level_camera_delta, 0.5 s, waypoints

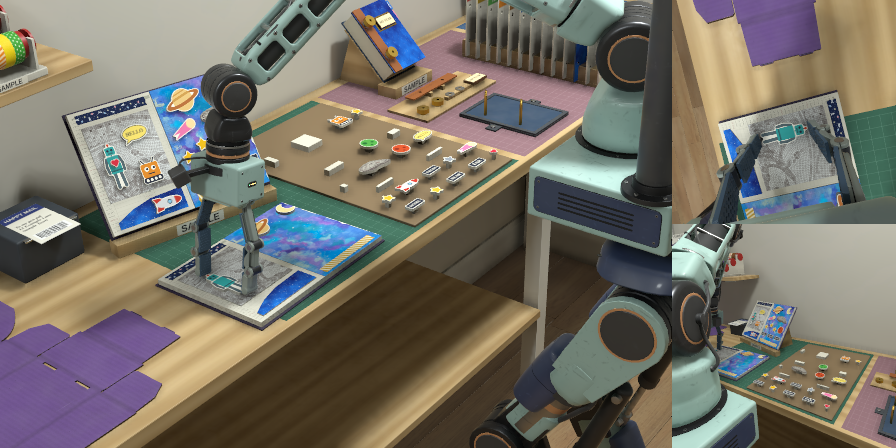R -204 880 1434, -9 99 -13, -79 1 61, 81. Base. Camera 917, -2 49 87, 100 4 0

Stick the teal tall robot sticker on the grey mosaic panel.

R497487498511500493500 B500500500
